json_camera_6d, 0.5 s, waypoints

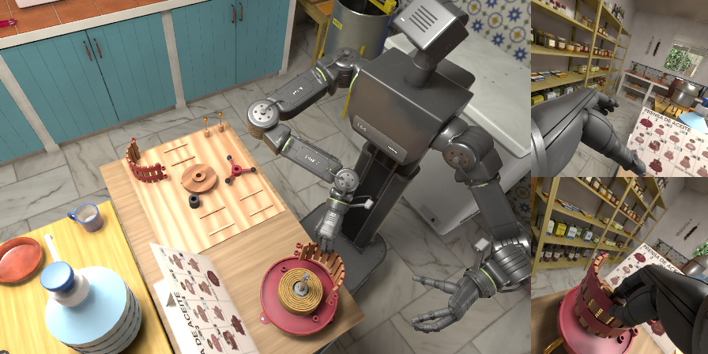R 179 203 1032, -4 80 59, -49 50 -71, 3, tips 13 31 104, 20 47 105, 5 46 105, -9 36 47, -18 35 42. L 315 254 759, -88 9 47, 28 -69 67, 81, tips 13 10 103, 18 -89 104, 3 -89 105, -11 -90 102, -24 -88 86. Base. Camera 1960, 6 -58 -81
{"right": {"position": [0.179, 0.203, 1.032], "rotation": [0.870, 0.318, -0.378, -0.492, 0.503, -0.711], "gripper": 0.003, "thumb": [0.013, 0.031, 0.104], "index": [0.020, 0.047, 0.105], "middle": [0.005, 0.046, 0.105], "ring": [-0.009, 0.036, 0.047], "little": [-0.018, 0.035, 0.042]}, "left": {"position": [0.315, 0.254, 0.759], "rotation": [-0.380, -0.718, -0.583, 0.283, -0.690, 0.666], "gripper": 0.081, "thumb": [0.013, 0.010, 0.103], "index": [0.018, -0.089, 0.104], "middle": [0.003, -0.089, 0.105], "ring": [-0.011, -0.090, 0.102], "little": [-0.024, -0.088, 0.086]}, "base": [0.000, 0.000, 0.000]}

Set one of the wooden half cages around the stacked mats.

{"right": {"position": [0.173, 0.231, 1.066], "rotation": [0.877, 0.320, -0.358, -0.478, 0.524, -0.705], "gripper": 0.000, "thumb": [0.018, 0.068, 0.080], "index": [0.015, 0.026, 0.094], "middle": [0.004, 0.025, 0.091], "ring": [-0.009, 0.036, 0.047], "little": [-0.018, 0.035, 0.042]}, "left": {"position": [0.315, 0.255, 0.759], "rotation": [-0.380, -0.718, -0.582, 0.283, -0.690, 0.666], "gripper": 0.081, "thumb": [0.013, 0.010, 0.103], "index": [0.018, -0.089, 0.104], "middle": [0.003, -0.089, 0.105], "ring": [-0.011, -0.090, 0.102], "little": [-0.024, -0.088, 0.086]}, "base": [0.000, 0.000, 0.000]}
